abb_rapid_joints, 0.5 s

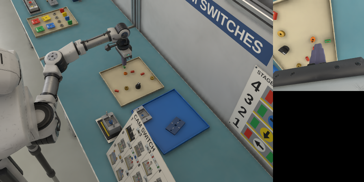R joints -77 94 83 74 -92 -98 -6, 708 391 75, 0 -1 -100, -15 99 -1, 0. Torso joints 636. Base. Camera 402 -658 1153, 22 60 -77, 94 -34 0
MoveAbsJ [-77.2,93.8,82.5,74.1,-92.3,-98.2,-5.9], vmax, fine, tool0;
g_MoveTo 0.0;
Set_torso [636.0];
Set_base [0.0,0.0,0.0];

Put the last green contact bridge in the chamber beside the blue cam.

MoveAbsJ [-72.7,92.9,84.0,63.0,-90.1,-96.4,9.3], vmax, fine, tool0;
